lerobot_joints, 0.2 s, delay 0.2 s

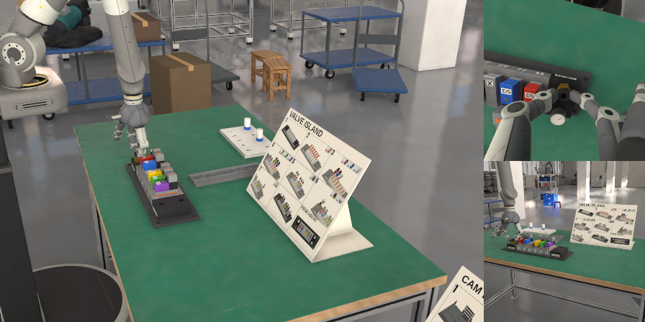R joints 26 32 3 141 -18 9 -103, 359 -128 78, -1 0 -100, -5 100 0, 18, tips 0 -23 176, 30 124 157, 0 19 177, -30 121 160. Torso joints 866. Base. Camera -108 -1741 809, 43 80 -42, 88 -47 0
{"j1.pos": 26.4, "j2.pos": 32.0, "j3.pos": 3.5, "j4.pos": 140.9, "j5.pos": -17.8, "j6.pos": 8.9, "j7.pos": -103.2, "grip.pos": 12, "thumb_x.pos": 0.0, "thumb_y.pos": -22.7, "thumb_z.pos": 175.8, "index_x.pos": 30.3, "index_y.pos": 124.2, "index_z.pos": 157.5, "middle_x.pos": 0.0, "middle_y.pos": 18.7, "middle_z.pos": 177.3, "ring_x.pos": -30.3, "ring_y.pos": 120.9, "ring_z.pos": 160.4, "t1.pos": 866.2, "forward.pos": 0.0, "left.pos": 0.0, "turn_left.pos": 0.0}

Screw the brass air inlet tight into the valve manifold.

{"j1.pos": 25.8, "j2.pos": 31.9, "j3.pos": 2.9, "j4.pos": 140.9, "j5.pos": -15.1, "j6.pos": 8.9, "j7.pos": -99.7, "grip.pos": 0, "thumb_x.pos": 0.0, "thumb_y.pos": 7.3, "thumb_z.pos": 160.8, "index_x.pos": 30.3, "index_y.pos": 111.4, "index_z.pos": 167.6, "middle_x.pos": 0.0, "middle_y.pos": -23.3, "middle_z.pos": 152.3, "ring_x.pos": -30.3, "ring_y.pos": 110.7, "ring_z.pos": 168.4, "t1.pos": 866.3, "forward.pos": -0.1, "left.pos": 0.0, "turn_left.pos": 0.0}
